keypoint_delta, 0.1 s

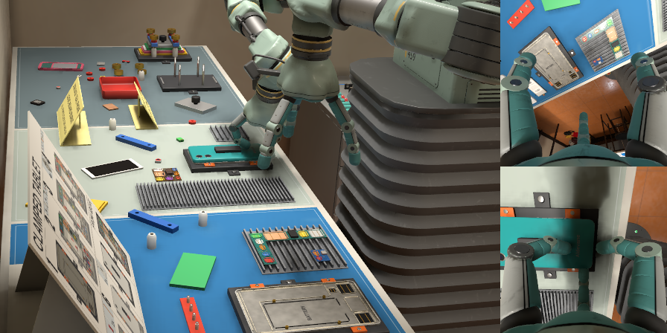R 58 669 1663, -8 95 30, 96 16 -24, 44, tips 0 -29 133, 25 14 133, -28 16 134. L 109 475 1202, 0 100 0, -22 0 97, 142, tips 0 82 147, 71 -41 147, -71 -41 147. Base. Camera 696, 2 39 92, 100 -6 0

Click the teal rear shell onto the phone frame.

R499500503516502499487498506t500500500i500500500m518489492 L500500500 B500500500
